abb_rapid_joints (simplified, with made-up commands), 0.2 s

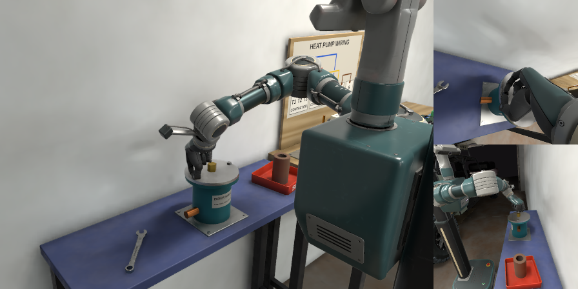R joints 102 23 -104 112 64 -94 118, 510 -5 929, -2 1 -100, 88 -48 -2, 2, tips 18 34 106, 19 58 108, 6 45 63, -10 42 56, -22 41 51. Torso joints 637. Camera -199 606 1407, 66 -65 -38, -69 -72 2
MoveAbsJ [101.6,22.7,-104.4,111.8,64.3,-93.8,118.4], v10, fine, tool0;
g_MoveTo 1.9;
Set_thumb [17.9,34.2,105.8];
Set_index [19.4,57.7,108.4];
Set_middle [6.4,44.6,63.0];
Set_ring [-9.7,42.2,56.2];
Set_little [-21.8,41.1,51.2];
Set_torso [637.3];

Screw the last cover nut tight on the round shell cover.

MoveAbsJ [101.3,20.5,-104.4,109.6,66.6,-97.3,123.7], v50, fine, tool0;
g_MoveTo 0.4;
Set_thumb [18.9,41.7,102.5];
Set_index [20.3,48.4,102.8];
Set_middle [6.4,44.6,62.9];
Set_ring [-9.8,42.4,56.0];
Set_little [-21.1,40.3,51.7];
